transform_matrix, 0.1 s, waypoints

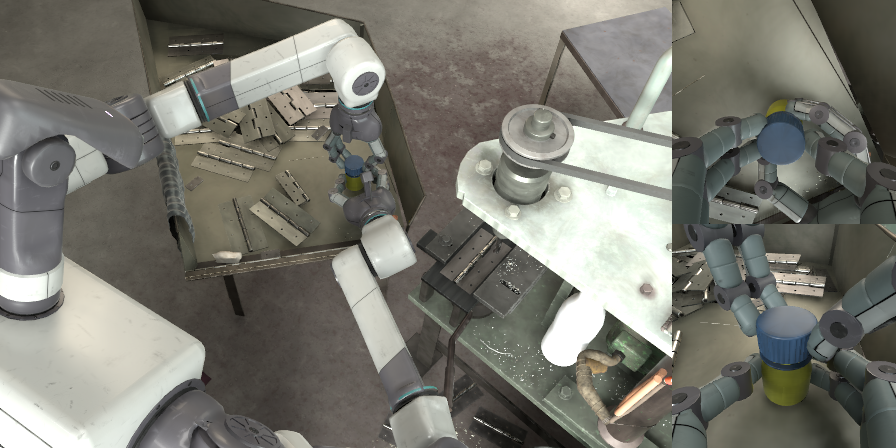R 786 -33 28, 64 69 -34, 74 -66 7, 26, tips 0 -21 144, 12 21 146, -12 24 146. L 791 -33 68, 1 0 -100, 14 -99 0, 26, tips 0 22 145, 12 -21 146, -12 -23 146. Camera 104 -443 1066, 46 31 -83, 53 -85 -2
right matrix: 0.180 0.745 0.642 0.786 0.300 -0.664 0.685 -0.033 0.937 0.069 -0.343 0.028; gripper: 0.026; thumb: 0.000 -0.021 0.144; index: 0.012 0.021 0.146; middle: -0.012 0.024 0.146
left matrix: 0.991 0.136 0.005 0.791 0.136 -0.991 0.001 -0.033 0.006 0.000 -1.000 0.068; gripper: 0.026; thumb: 0.000 0.022 0.145; index: 0.012 -0.021 0.146; middle: -0.012 -0.023 0.146

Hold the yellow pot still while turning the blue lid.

right matrix: 0.187 0.741 0.645 0.785 0.290 -0.669 0.684 -0.034 0.939 0.059 -0.340 0.026; gripper: 0.011; thumb: 0.000 0.003 0.133; index: 0.012 0.001 0.138; middle: -0.012 -0.001 0.137
left matrix: 0.502 0.865 0.002 0.792 0.865 -0.502 0.007 -0.032 0.007 -0.002 -1.000 0.069; gripper: 0.012; thumb: 0.000 -0.006 0.132; index: 0.012 0.000 0.138; middle: -0.012 0.000 0.138
